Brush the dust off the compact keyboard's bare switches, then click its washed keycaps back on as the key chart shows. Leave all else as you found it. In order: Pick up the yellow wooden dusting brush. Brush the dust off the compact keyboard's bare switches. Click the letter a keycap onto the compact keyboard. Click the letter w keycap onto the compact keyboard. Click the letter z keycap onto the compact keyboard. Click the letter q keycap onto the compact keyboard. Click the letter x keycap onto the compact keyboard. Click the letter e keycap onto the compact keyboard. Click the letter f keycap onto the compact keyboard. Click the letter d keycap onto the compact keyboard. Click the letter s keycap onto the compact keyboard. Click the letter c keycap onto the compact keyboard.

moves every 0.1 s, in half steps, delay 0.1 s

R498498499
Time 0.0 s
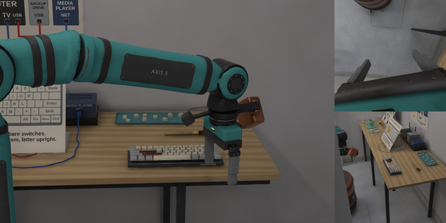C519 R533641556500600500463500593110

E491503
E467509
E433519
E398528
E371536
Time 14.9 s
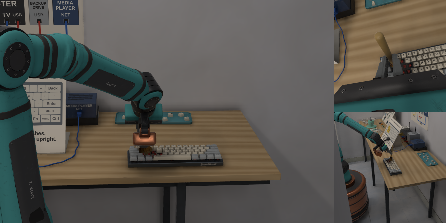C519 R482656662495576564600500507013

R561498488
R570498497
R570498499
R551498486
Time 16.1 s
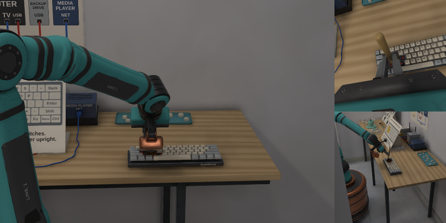C519 R487656656495576564600500507013

R554498500
R559498514
R548498528
R518498529
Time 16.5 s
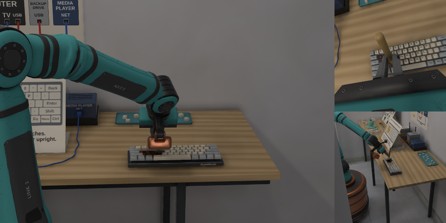C519 R495656657495576564600501508013

R484498523
R453498510
R436498501
R428498497
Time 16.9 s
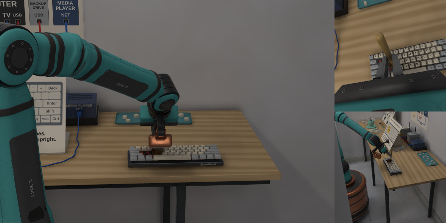C519 R491656660495577564600500507013

R430498499
R445496514
R470498530
R504498530
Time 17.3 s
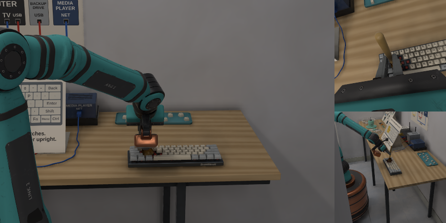C519 R482656661496577564600500507013

R536498523
R555492512
R558480504
R538454495
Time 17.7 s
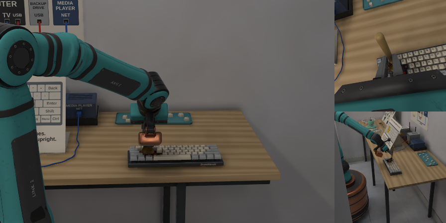C519 R488655665495577564600501508013

R513430485
R494422475
R484430473
R488452479
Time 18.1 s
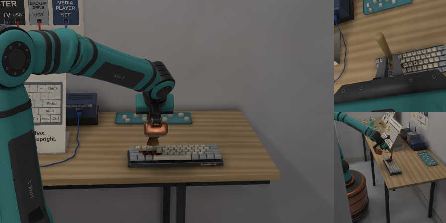C519 R489645662495577564600500507013

R491474487
hold
hold
R498496498
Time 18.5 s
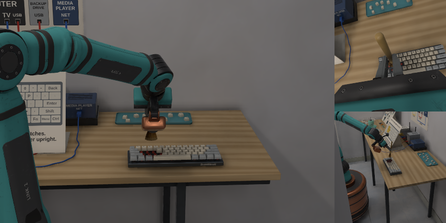C519 R488642661495577564600500507013

hold
R500498502498498500500
R509502519486484497500
R517510539472468494500
R529516561455448490500
R537522573444436484500
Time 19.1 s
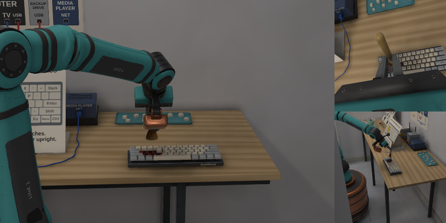C519 R490643664491581557599499516013

R541524578439430478500
R544526578440428472500
R547528575443428466500
R548530572446426461500
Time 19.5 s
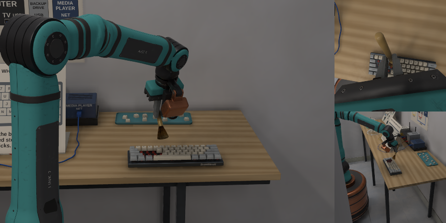C519 R496647675486596525586499551013

R551532572449426454500
R552532573453426450500
R554536576459426445500
R555538582464426441500
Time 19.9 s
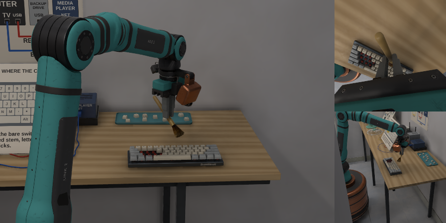C519 R504652687505600496560500580013

R558546589472426437500
R560550595478426435500
R561556598485428435500
R558558599493432437500
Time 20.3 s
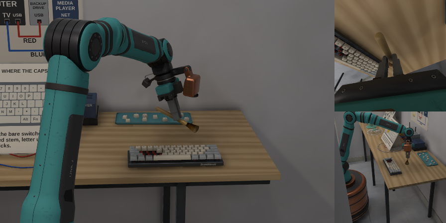C519 R513660700539591489525501597013

R545554585497442449500
R532550565501456462500
R518546537503472476500
R510546518
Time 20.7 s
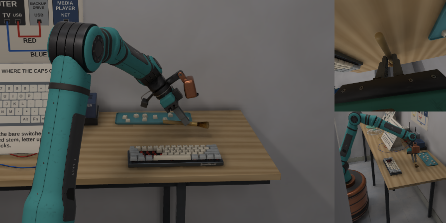C519 R520668713563577501496501600013

R504544504
R502538500
R500526498
R500516498
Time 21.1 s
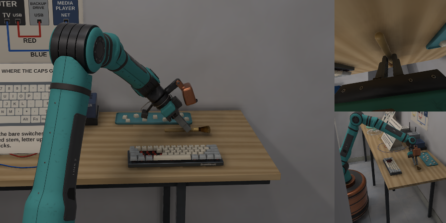C519 R521675715566575505492500600013

R500508496
R500502496500500500517
hold
hold
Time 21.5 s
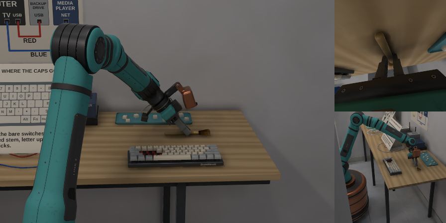C519 R521677715566575505492500600030

hold
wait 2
R500472498
R500446498
R500432498
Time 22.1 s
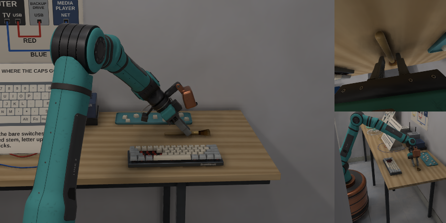C519 R521674715566575505492500600030

R494436502500500504503
R470452524499500516500
R440466549498500530493
R406476577496500548500
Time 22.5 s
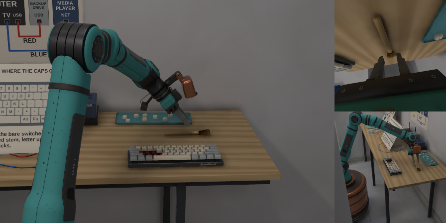C519 R517666717562579505492500600026

R382484595495500560500
R370492604495500570500
R364502608494500574496
R370514605495500572500
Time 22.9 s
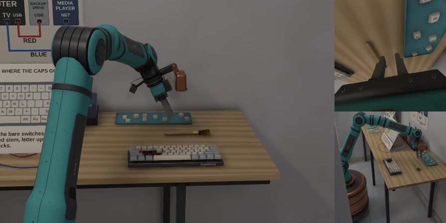C519 R500665732534594502493501600022

R379520595497498564500
R400524577498498550500
R426522557499498536500
R455516533498500522500
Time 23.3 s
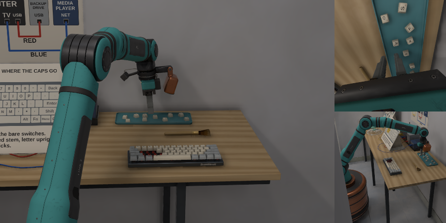C519 R483669745506600500492500600022

R477508516
hold
hold
R500496498502500502500
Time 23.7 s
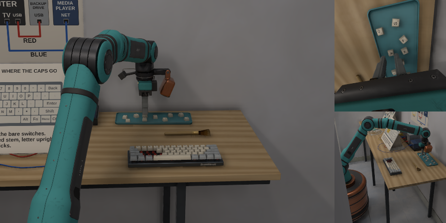C519 R480670748501600499492501600022

hold
hold
hold
R498514500
R498530502
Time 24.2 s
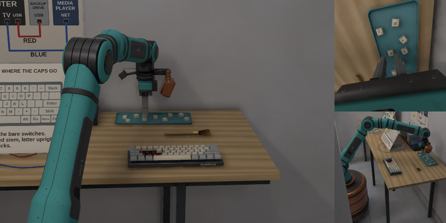C519 R480670748500600500492500600022

R498540502
R498538502
R498526500
R498516498
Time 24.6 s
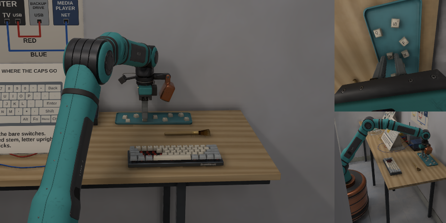C519 R480676748500600500492500600022

R500508498
hold
hold
R500498498500500500497
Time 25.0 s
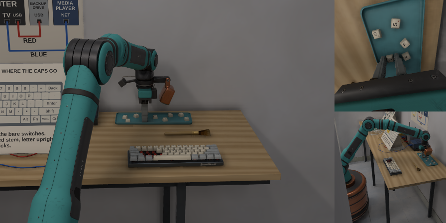C519 R480678748500600500492500600022

R500498498500500500496
hold
R500496498500500500497
hold
R500498498500500500496
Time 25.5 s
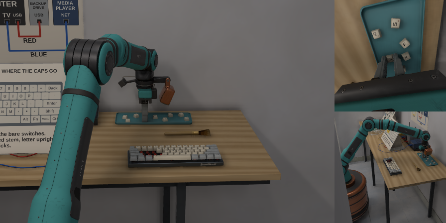C519 R480678748500600500492500600017

R500498498500500500509
hold
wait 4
R500496498500500500504
hold
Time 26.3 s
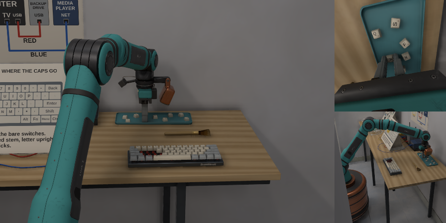C519 R480678748500600500492500600017

hold
hold
R500488498
R500468498
R500450498
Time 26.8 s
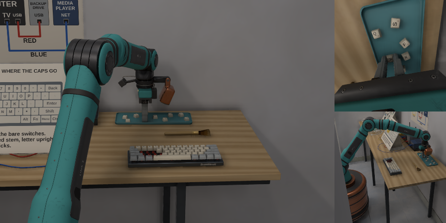C519 R480677748500600499492501600017

R500438496
R500440476
R501448440
R502454396
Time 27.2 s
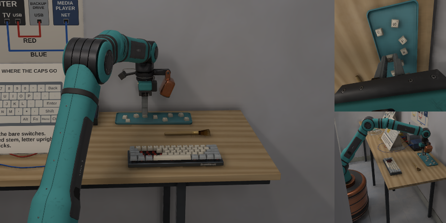C519 R480669746500600499492501600017

R503456362
R503458340
R504462330
R504468326
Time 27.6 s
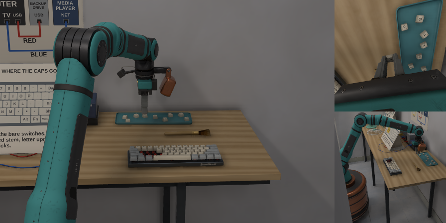C519 R481663724500600500492500600017

R504476324
R504484324
R504490322
R504498322
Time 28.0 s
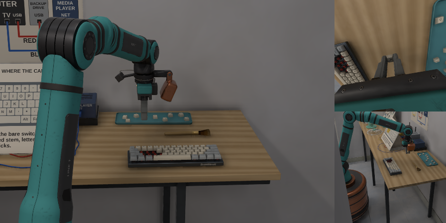C519 R481660698500600500492500600017

R504506322
R504514326
R503518336
R504522358
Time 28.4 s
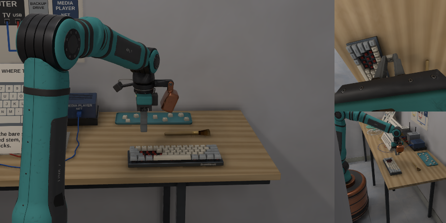C519 R482662672500600500492500600017

R503522390
R502518426
hold
R500504480500502500500
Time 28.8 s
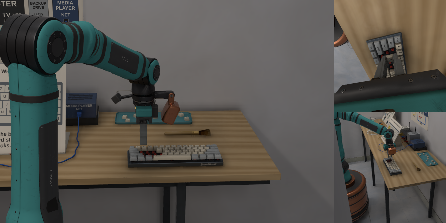C519 R482665658500600500492500600017

hold
R500498496
hold
hold
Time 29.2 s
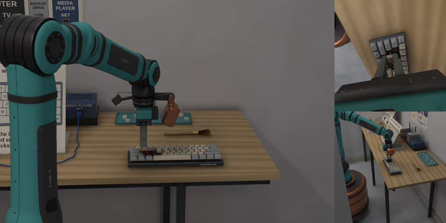C519 R482665657500600500493500600017

R498510498
R498522498
R498530498
R498530498
R498522498
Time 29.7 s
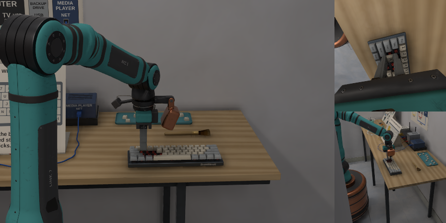C519 R482669657500600500493500600017

R498514498
hold
R500500498500500500514
R500498498500500500504
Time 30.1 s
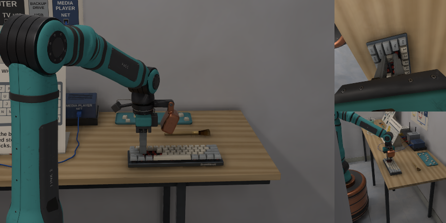C519 R482671657500600500493500600018

R500498498
R500498498500500500493
hold
R500498498500500500497
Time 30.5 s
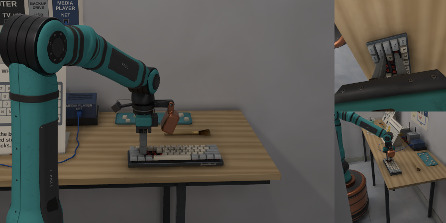C519 R482671657500600500493500600024

hold
hold
hold
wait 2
R500490498
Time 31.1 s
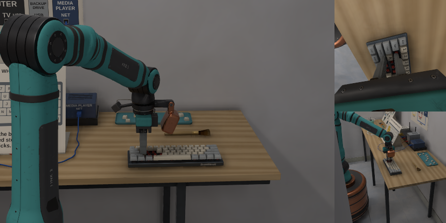C519 R482671657500600500493500600021

R500482498
hold
hold
hold
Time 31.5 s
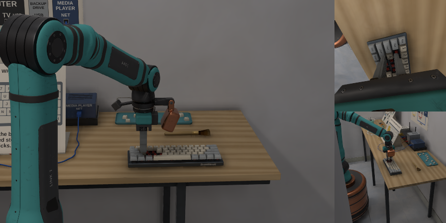C519 R482669657500600500493500600021

hold
R498498498500500500479
hold
hold
hold
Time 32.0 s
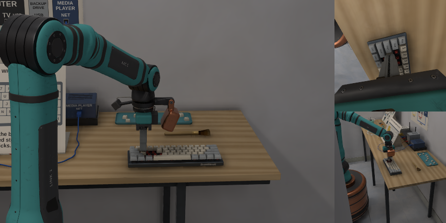C519 R482669657500600500493500600000

R500500498
R500508498
R500512498
R500514498
R500512498
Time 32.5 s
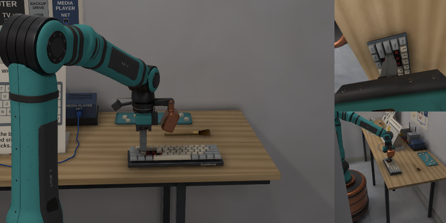C519 R482670657500600500493500600000

R500510498
hold
R500506498
hold
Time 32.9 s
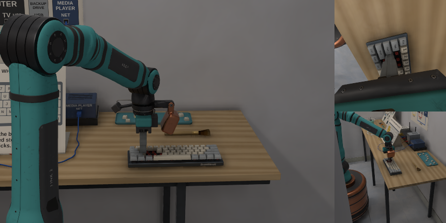C519 R482671657500600500493500600000

hold
R500480498
R500458498
R500444498
R500444506
R501458540500498498500
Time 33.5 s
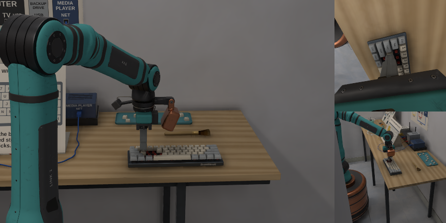C519 R482666657500600500493500600000

R506468587500498500514
R509476631500496500508
R512478661500496500507
R512482678
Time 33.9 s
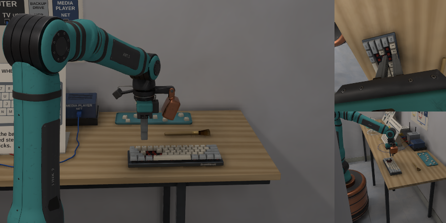C519 R483661669500600499492501600007

R514486684502496500504
R513494686502496500500
R514500684502494500505
R513508684
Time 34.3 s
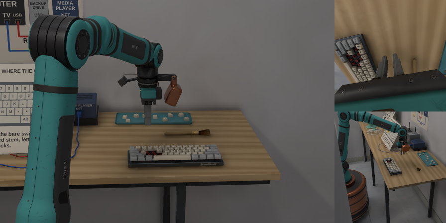C519 R485660697500600499490501599020

R514516685502494500500
R515524683
R514530681502496500500
R513534675502496500500
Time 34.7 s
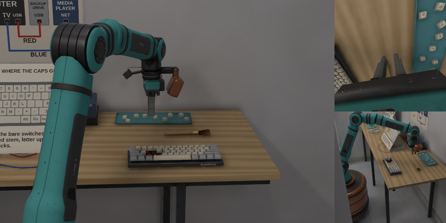C519 R488662726500600499487501599020

R512538663502496500505
R512536633
R508530598502498500497
R503518559
